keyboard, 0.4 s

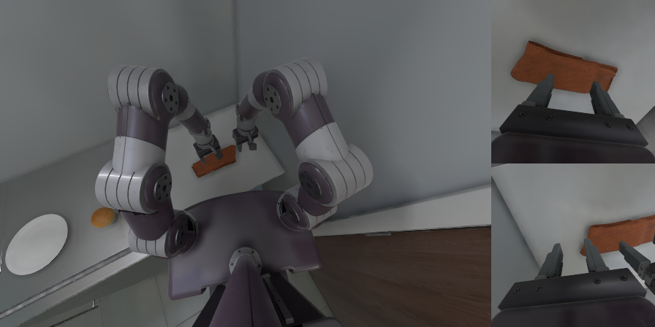R -5 645 390, -5 100 -1, -89 -5 -46, 42. L -161 682 354, 0 100 -1, -85 -1 -53, 70. Base. Camera 920, 0 90 43, 100 0 0

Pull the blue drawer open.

R> d2 r2 s1 q2 l2 L> d8 f2 w5
